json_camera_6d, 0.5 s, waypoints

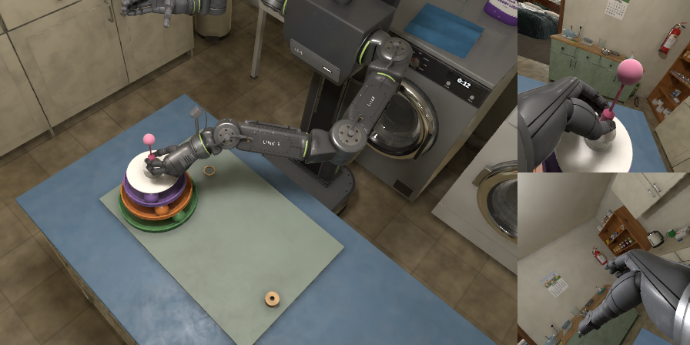R -252 -356 972, -33 75 -57, -90 -43 -4, 81, tips 13 -10 103, 18 89 104, 3 90 105, -11 90 102, -24 88 86. L -265 -34 1078, -85 -2 53, 37 -74 56, 10, tips 13 -28 104, 19 -50 105, 5 -52 105, -9 -36 48, -19 -35 43. Base. Camera 1076, 8 -58 -81
{"right": {"position": [-0.252, -0.356, 0.972], "rotation": [0.276, -0.502, -0.820, -0.904, -0.426, -0.044], "gripper": 0.081, "thumb": [0.013, -0.010, 0.103], "index": [0.018, 0.089, 0.104], "middle": [0.003, 0.090, 0.105], "ring": [-0.011, 0.090, 0.102], "little": [-0.024, 0.088, 0.086]}, "left": {"position": [-0.265, -0.034, 1.078], "rotation": [-0.385, -0.668, -0.637, 0.366, -0.744, 0.560], "gripper": 0.010, "thumb": [0.013, -0.028, 0.104], "index": [0.019, -0.050, 0.105], "middle": [0.005, -0.052, 0.105], "ring": [-0.009, -0.036, 0.048], "little": [-0.019, -0.035, 0.043]}, "base": [0.000, 0.000, 0.000]}

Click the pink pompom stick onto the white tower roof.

{"right": {"position": [-0.252, -0.355, 0.972], "rotation": [0.277, -0.502, -0.819, -0.903, -0.427, -0.045], "gripper": 0.081, "thumb": [0.013, -0.010, 0.103], "index": [0.018, 0.089, 0.104], "middle": [0.003, 0.090, 0.105], "ring": [-0.011, 0.090, 0.102], "little": [-0.024, 0.088, 0.086]}, "left": {"position": [-0.268, -0.026, 1.092], "rotation": [-0.388, -0.667, -0.636, 0.366, -0.745, 0.558], "gripper": 0.000, "thumb": [0.016, -0.058, 0.088], "index": [0.016, -0.031, 0.097], "middle": [0.004, -0.036, 0.097], "ring": [-0.009, -0.036, 0.047], "little": [-0.019, -0.035, 0.044]}, "base": [0.000, -0.001, 0.000]}
